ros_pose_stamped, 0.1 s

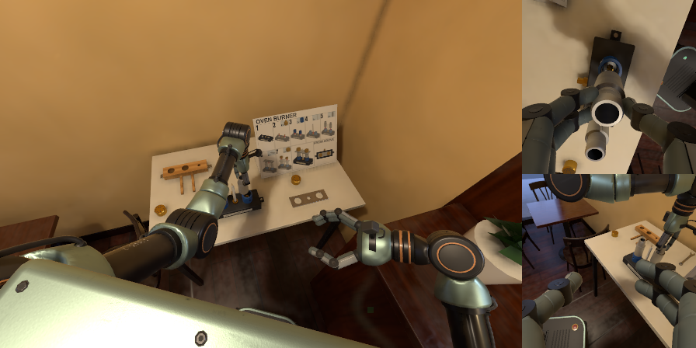R 334 -74 401, 12 88 -46, 99 -7 11, 56, tips 0 -37 146, 12 36 146, -12 35 147. L 585 192 203, 0 0 -100, -80 -60 0, 23, tips 0 20 145, 12 -19 146, -12 -20 146. Base. Head 12 53. Camera 127 16 883, 59 13 -80, 22 -98 0
right_pose: {position: {x: 0.3337, y: -0.0742, z: 0.4012}, orientation: {x: -0.605, y: -0.601, z: -0.413, w: 0.319}}
right_gripper: {position: 0.0558}
right_thumb: {thumb_x: 0.0000, thumb_y: -0.0374, thumb_z: 0.1457}
right_index: {index_x: 0.0115, index_y: 0.0356, index_z: 0.1465}
right_middle: {middle_x: -0.0115, middle_y: 0.0355, middle_z: 0.1467}
left_pose: {position: {x: 0.5850, y: 0.1916, z: 0.2029}, orientation: {x: -0.894, y: 0.448, z: -0.001, w: 0.001}}
left_gripper: {position: 0.0228}
left_thumb: {thumb_x: 0.0000, thumb_y: 0.0203, thumb_z: 0.1453}
left_index: {index_x: 0.0115, index_y: -0.0187, index_z: 0.1464}
left_middle: {middle_x: -0.0115, middle_y: -0.0204, middle_z: 0.1464}
base: {forward: 0.0000, left: 0.0000, turn_left: 0.000}
head: {pan: 0.218, tilt: 0.925}

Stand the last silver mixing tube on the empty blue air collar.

right_pose: {position: {x: 0.3332, y: -0.0745, z: 0.4013}, orientation: {x: -0.605, y: -0.601, z: -0.412, w: 0.319}}
right_gripper: {position: 0.0561}
right_thumb: {thumb_x: 0.0000, thumb_y: -0.0381, thumb_z: 0.1459}
right_index: {index_x: 0.0115, index_y: 0.0355, index_z: 0.1467}
right_middle: {middle_x: -0.0115, middle_y: 0.0358, middle_z: 0.1468}
left_pose: {position: {x: 0.5902, y: 0.1810, z: 0.1904}, orientation: {x: -0.892, y: 0.452, z: 0.000, w: 0.000}}
left_gripper: {position: 0.0082}
left_thumb: {thumb_x: 0.0000, thumb_y: 0.0051, thumb_z: 0.1399}
left_index: {index_x: 0.0115, index_y: -0.0077, index_z: 0.1428}
left_middle: {middle_x: -0.0115, middle_y: -0.0067, middle_z: 0.1416}
base: {forward: 0.0001, left: 0.0000, turn_left: 0.000}
head: {pan: 0.217, tilt: 0.925}
